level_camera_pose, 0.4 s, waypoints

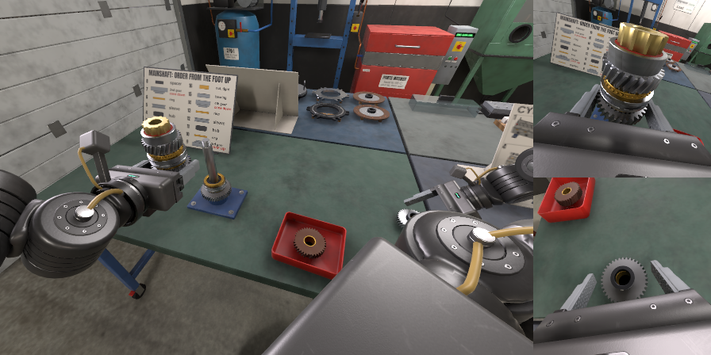R 419 478 378, -69 71 12, 17 0 99, 97. L -182 261 335, 16 26 95, 99 0 -17, 72. Head -40 41. Camera 520, 0 66 75, 100 0 0
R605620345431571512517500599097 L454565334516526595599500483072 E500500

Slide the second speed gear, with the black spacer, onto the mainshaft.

R605622344430571512517500599097 L455564333517526595599500483062
